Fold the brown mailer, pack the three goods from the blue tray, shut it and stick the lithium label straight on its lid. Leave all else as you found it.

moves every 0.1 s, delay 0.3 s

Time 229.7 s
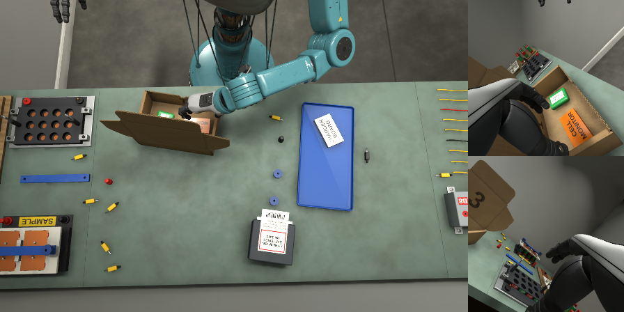C576 R383704411491582443487443419096t515488623i521605624m504607625e404691527 L480720338496600500600504496063t515491625i521414626m504411625e564688372

L556499499501493500500t500501500
L556499498500493500500
L556499498500494499500
L555499499500494499500e534474525
L555499498500493500500e528481528
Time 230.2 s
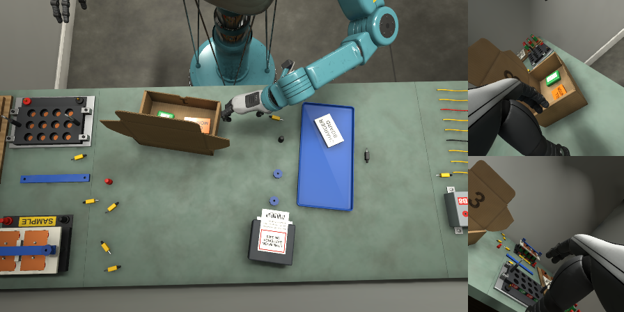C576 R383704411491582443487443419096t515488623i521605624m504607625e404691527 L508719338496600500600504508070t515496624i521410626m504410625e589681382

L555499498500493500500e521491530
L556499498501493499500
L556499499501494499500
L556499499500494499500
L556500499500493499500
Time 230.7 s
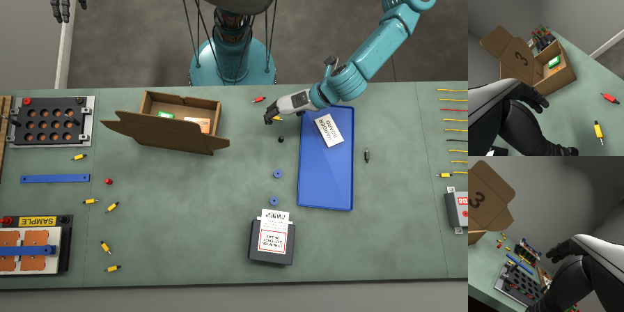C576 R383704411491582443487443419096t515488623i521605624m504607625e404691527 L537718337496600499598504520071t515496624i521410626m504410625e605670396

L556500499501493499500
L556500499501493499500
L557500498501493499500
L553500499501493500500
L533500500
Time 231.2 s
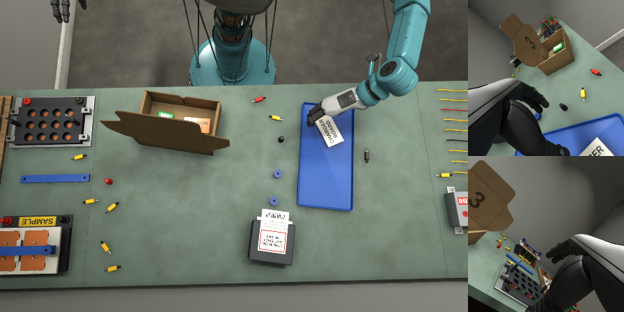C576 R383704411491582443487443419096t515488623i521605624m504607625e404691527 L569717336496600499595504532071t515496624i521410626m504410625e609673411

L513501500
L501501500500500499500
hold
hold
hold
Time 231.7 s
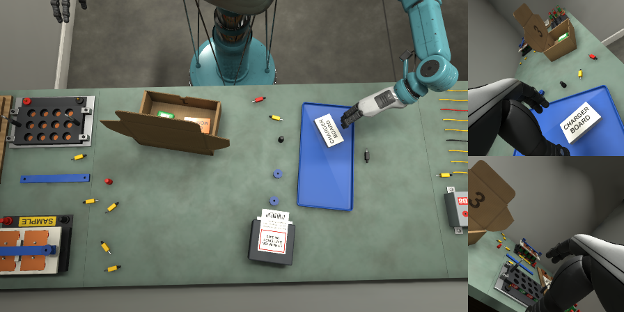C576 R383704411491582443487443419096t515488623i521605624m504607625e404691527 L586717335496600499592504539071t515496624i521410626m504410625e609673412

hold
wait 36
L489518501e499503502
L478535502500499500500
L474544502
L477542501
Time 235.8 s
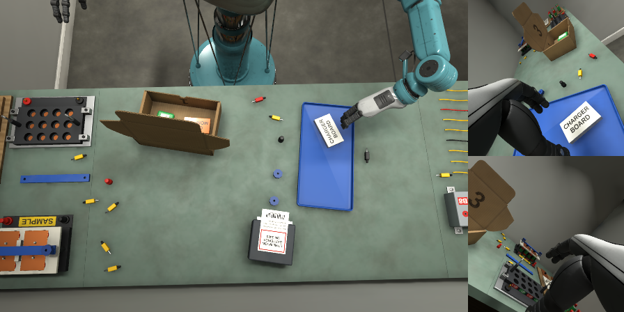C576 R383704411491582443487443419096t515488623i521605624m504607625e404691527 L586717335497600499592504539071t515496624i521410626m504410625e609673413

L484540501
L491536501
L496527501
L499519500500499500500
L500514500
